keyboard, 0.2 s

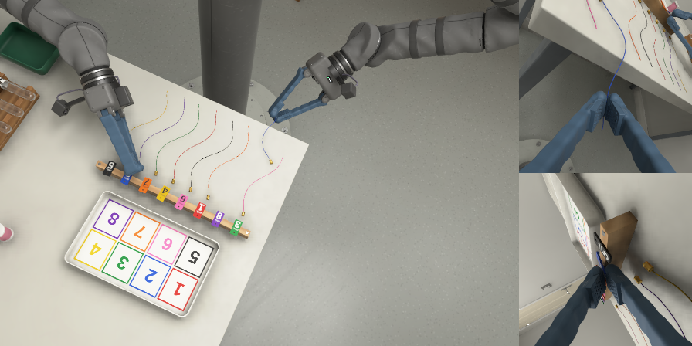R -169 833 286, 37 38 -85, 2 91 42, 1. L 123 902 448, -76 44 -48, -65 -60 46, 0. Camera 1669, 9 94 32, 100 -9 0

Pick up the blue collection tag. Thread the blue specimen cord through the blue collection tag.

R> r4 w1 x1 L> r8 s3 i3 e3 l2
